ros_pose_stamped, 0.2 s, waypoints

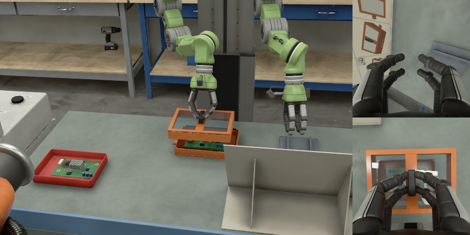R 477 -19 132, 39 0 -92, 0 -100 0, 9, tips 18 -11 146, 18 14 146, -18 13 146, -18 -12 145. L 549 302 140, 36 8 -93, -91 -18 -37, 27, tips 18 21 146, 18 -21 147, -18 -21 147, -18 21 146. Base. Camera 1821 212 917, -84 -20 -50, -21 98 -5
right_pose: {position: {x: 0.4774, y: -0.0191, z: 0.1318}, orientation: {x: 0.980, y: 0.002, z: 0.201, w: 0.002}}
right_gripper: {position: 0.0090}
right_thumb: {thumb_x: 0.0182, thumb_y: -0.0113, thumb_z: 0.1457}
right_index: {index_x: 0.0184, index_y: 0.0137, index_z: 0.1462}
right_middle: {middle_x: -0.0184, middle_y: 0.0135, middle_z: 0.1458}
right_ring: {ring_x: -0.0184, ring_y: -0.0116, ring_z: 0.1455}
left_pose: {position: {x: 0.5489, y: 0.3019, z: 0.1401}, orientation: {x: -0.759, y: 0.623, z: -0.117, w: 0.150}}
left_gripper: {position: 0.0267}
left_thumb: {thumb_x: 0.0183, thumb_y: 0.0213, thumb_z: 0.1462}
left_index: {index_x: 0.0184, index_y: -0.0215, index_z: 0.1466}
left_middle: {middle_x: -0.0184, middle_y: -0.0215, middle_z: 0.1465}
left_ring: {ring_x: -0.0184, ring_y: 0.0213, ring_z: 0.1464}
base: {forward: 0.0000, left: 0.0000, turn_left: 0.000}

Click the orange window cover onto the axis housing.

right_pose: {position: {x: 0.4740, y: 0.0013, z: 0.1191}, orientation: {x: 0.980, y: 0.003, z: 0.199, w: -0.001}}
right_gripper: {position: 0.0000}
right_thumb: {thumb_x: 0.0182, thumb_y: 0.0187, thumb_z: 0.1273}
right_index: {index_x: 0.0184, index_y: -0.0285, index_z: 0.1172}
right_middle: {middle_x: -0.0184, middle_y: -0.0275, middle_z: 0.1178}
right_ring: {ring_x: -0.0184, ring_y: 0.0275, ring_z: 0.1175}
left_pose: {position: {x: 0.5487, y: 0.3019, z: 0.1403}, orientation: {x: -0.759, y: 0.623, z: -0.117, w: 0.150}}
left_gripper: {position: 0.0262}
left_thumb: {thumb_x: 0.0184, thumb_y: 0.0207, thumb_z: 0.1458}
left_index: {index_x: 0.0184, index_y: -0.0212, index_z: 0.1457}
left_middle: {middle_x: -0.0184, middle_y: -0.0218, middle_z: 0.1466}
left_ring: {ring_x: -0.0184, ring_y: 0.0216, ring_z: 0.1465}
base: {forward: -0.0004, left: 0.0000, turn_left: 0.000}
